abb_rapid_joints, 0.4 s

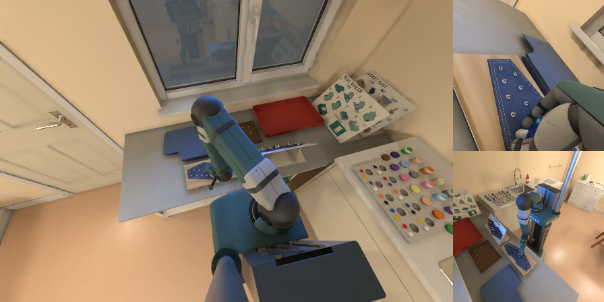R joints -29 63 135 -55 0, 366 187 44, 0 0 -100, 88 48 0, 11, tips 15 28 125, 15 65 126, 7 43 71. Torso joints 778. Base. Camera 6 161 933, 50 -9 -86, -19 -98 0
MoveAbsJ [-28.9,63.3,134.8,-55.0,0.3], vmax, fine, tool0;
g_MoveTo 10.6;
Set_thumb [15.1,28.2,124.8];
Set_index [14.9,65.2,125.7];
Set_middle [6.7,42.5,71.0];
Set_torso [778.1];
Set_base [0.0,0.0,0.0];

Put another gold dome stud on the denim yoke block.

MoveAbsJ [-26.1,56.7,137.7,-51.3,0.1], vmax, fine, tool0;
g_MoveTo 9.9;
Set_thumb [15.1,28.6,124.8];
Set_index [15.0,64.4,125.7];
Set_middle [5.8,43.2,74.0];
